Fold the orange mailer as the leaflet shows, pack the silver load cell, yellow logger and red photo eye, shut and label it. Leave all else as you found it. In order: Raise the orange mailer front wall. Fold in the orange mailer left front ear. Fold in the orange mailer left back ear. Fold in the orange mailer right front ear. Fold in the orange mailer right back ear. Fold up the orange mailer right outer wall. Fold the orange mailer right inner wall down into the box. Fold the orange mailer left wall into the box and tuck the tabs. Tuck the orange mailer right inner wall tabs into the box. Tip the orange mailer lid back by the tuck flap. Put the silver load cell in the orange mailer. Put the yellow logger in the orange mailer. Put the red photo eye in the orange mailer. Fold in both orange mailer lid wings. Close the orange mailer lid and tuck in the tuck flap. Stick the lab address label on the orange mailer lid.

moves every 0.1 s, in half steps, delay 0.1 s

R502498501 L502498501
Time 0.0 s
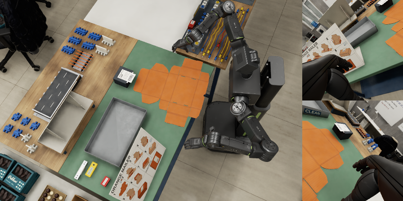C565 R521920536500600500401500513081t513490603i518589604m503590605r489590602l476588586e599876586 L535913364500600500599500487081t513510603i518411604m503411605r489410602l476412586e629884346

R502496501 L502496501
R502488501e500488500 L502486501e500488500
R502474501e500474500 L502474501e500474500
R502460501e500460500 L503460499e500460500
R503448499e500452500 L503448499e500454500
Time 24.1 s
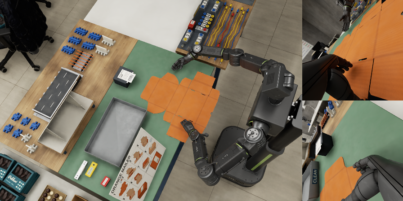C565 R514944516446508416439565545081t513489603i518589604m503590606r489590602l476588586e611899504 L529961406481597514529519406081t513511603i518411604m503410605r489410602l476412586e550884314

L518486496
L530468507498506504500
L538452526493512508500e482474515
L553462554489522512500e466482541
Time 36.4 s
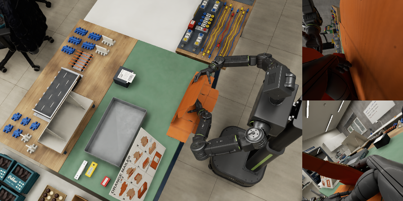C565 R559932478480509402403488519081t513489603i518581606m503590606r490591602l476588586e662919506 L537962448427561531465505407081t511512602i517410603m503410605r489410602l476412586e542897351

R548550474503502520500i500506499 Li510512503
Ri500509498 Lt521490502i510513503
R504508497 Lt522490501i509514503
R488490505498498495500r500497501 Li509515503
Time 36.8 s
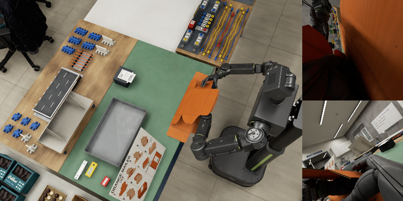C565 R570941473477509403406472520081t513489603i517586605m503590606r490592601l477589585e670926496 L537962448427561531465505407081t512512602i518410604m503410605r489410602l476412586e542897351

R464464519496498482500r499496501l499498501 Lt523489502i509516504
R439442533495500472500
R418436542493502467500 Lt520488502
R409442546493506467500r500501500l500498502 Li509515503
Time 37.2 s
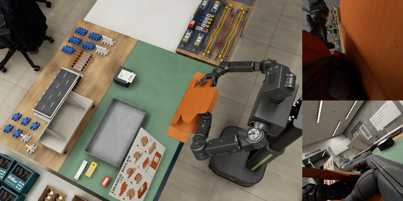C565 R565936475479509403404480519081t513489603i517589604m503590606r489589602l477587586e666923501 L537962448427561531465505407081t512512603i518411604m503410605r489410602l476412586e542897351

R404452550492508468500l500499501e423456549 Lt519487503
R403466556492510468500l500501500 Lt520487502
R406482567492510468500
R430496578494508474500 Lt520486502
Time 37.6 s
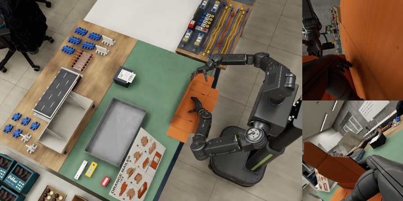C565 R549928484478508403403500523081t513489603i517589604m503590606r489590602l477586587e653916509 L537962448427561531465505407081t512512603i518411604m503410605r489410602l476412586e542897351

R474506589
R525510582502502501500
R572510560505498516500 Lt521485503
R583508532506496522500e562504504
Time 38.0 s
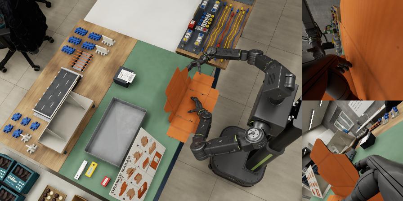C565 R542928498475508403404510525081t513489603i517589604m503590606r489590602l477587587e645912512 L537962448427561531465505406081t512512603i518411604m503410605r489410602l476412586e542897351

R557506513i501500500
Lt521485503
Lt520485503
R499500497500498500500 Lt519484503
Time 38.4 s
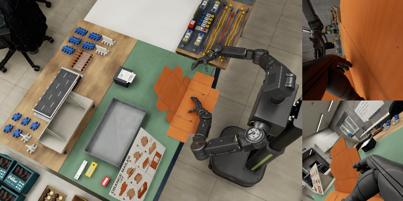C565 R553929503476509403403500524081t513489603i518588605m503590606r489590602l477587586e653912512 L537962448427561531465505407081t512511603i518411604m503410605r489410602l476412586e542897351

hold
hold
R490500481520490504500 L511494488509492491500t507488503i503514503m500506500r500505500l500503502
R480502462539482508500 L522472480520482484500t502486502i501516502m500511500r500511500l500508504
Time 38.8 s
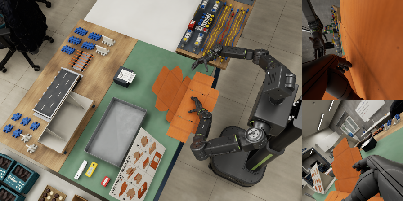C565 R553929502477509403403500523081t513489603i518588605m503590606r489590602l477587586e653912512 L537962448427561530465505406081t512511603i518411604m503410605r489410602l476412586e542897351

R474502447553476511500 L533464473531472476500t501489501i499515501m500513500r500512500l500509504e522528452
R478500440557474513500 L541468468540464474500t500490499i498508499m500512500r500512500l500509504e533542452
R481498439559472514500 L546476462542462473500t499491499i499508499m500512500r500512500l500508502e542552452
R481500439559472514500 L548484462545460472500t499490499i500504499m500511500r500511500l501509501e548558458
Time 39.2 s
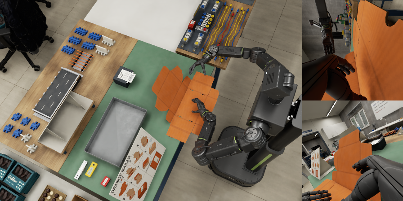C565 R549931494489537408401489507081t513489603i518587605m503590606r489590602l477587586e649910514 L542957444431565530483526405055t513495605i518429606m503426605r490425602l476422591e545901344

R477502442560474512500 L547486464545460472500t500495500i500504500m500505500r500505500e550556463
R477506442558474511500 L545488463545458472500t500499500i500501500m501500500r500503500l500505500e553554470
R478508440558474511500 L545488463545460472500t501483498i499510499m500504499e553550474
R479512438557474513500 L547488464545460472500t500499500i500501500m500502500
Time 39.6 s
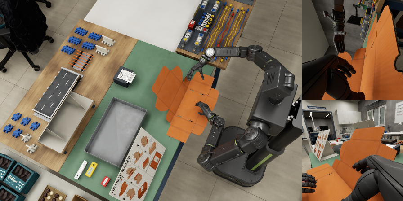C565 R546932484499567426403483485081t513489603i518587605m503590606r489590602l477587586e643906516 L550954438435569531512550414043t513489604i518434605m504432605r490433602l477431591e553911338

R479522438559474514500 L549486465546460470500t501488498i500506499m500505499e568556476
R479532438559472514500 L547488464546458470500t500506501i500496501m500499501e586562472
R480542437559472514500 L548488462545458472500e601564469
R480548437557472513500 L549496461542460473500t499507501e610560469
